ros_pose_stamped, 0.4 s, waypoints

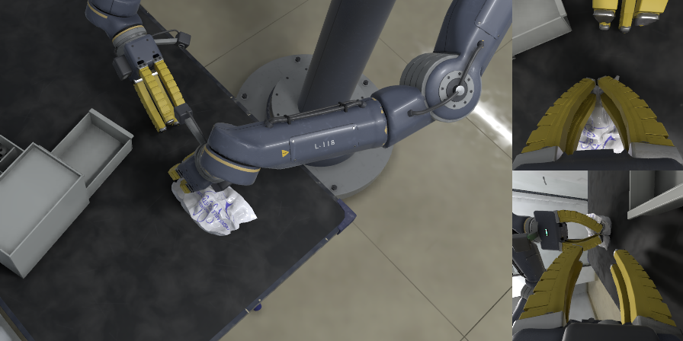R 667 13 70, 24 91 -34, -9 -33 -94, 51. L 705 91 30, -3 -41 -91, -100 7 0, 3. Camera 1103 449 1115, -40 -22 -89, -68 73 12
right_pose: {position: {x: 0.6667, y: 0.0131, z: 0.0705}, orientation: {x: -0.812, y: 0.105, z: -0.074, w: 0.569}}
right_gripper: {position: 0.0510}
left_pose: {position: {x: 0.7049, y: 0.0906, z: 0.0301}, orientation: {x: 0.666, y: -0.716, z: 0.145, w: 0.155}}
left_gripper: {position: 0.0030}

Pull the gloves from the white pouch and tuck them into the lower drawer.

right_pose: {position: {x: 0.6667, y: 0.0128, z: 0.0704}, orientation: {x: -0.812, y: 0.105, z: -0.075, w: 0.569}}
right_gripper: {position: 0.0501}
left_pose: {position: {x: 0.7057, y: 0.0946, z: 0.0452}, orientation: {x: 0.657, y: -0.707, z: 0.177, w: 0.191}}
left_gripper: {position: 0.0000}
